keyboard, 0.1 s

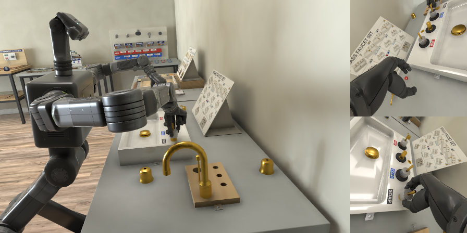R -32 405 964, 0 100 0, 34 0 94, 28, tips 15 26 124, 24 69 126, 6 68 125, -9 40 59, -21 40 53. L -120 367 1443, 1 100 -1, -80 1 60, 49, tips 15 -15 124, 24 -79 126, 6 -79 125, -10 -40 66, -21 -39 59. Base. Camera 519, -2 33 94, 100 6 0

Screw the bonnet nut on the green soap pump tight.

R> e8 x14 thumb 0 -4 1 index 0 2 0 middle 0 1 1
